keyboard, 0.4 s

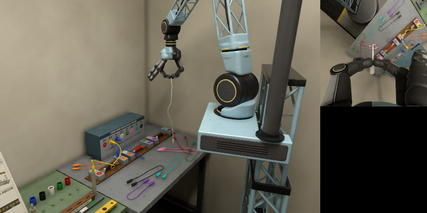R 63 309 1427, 2 100 -4, -99 1 -12, 0, tips 0 -13 159, 30 114 166, 0 7 162, -30 118 162. Base. Camera 832, 0 32 95, 100 -1 0

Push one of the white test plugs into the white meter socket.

> a11 f2 s19 q24 j1
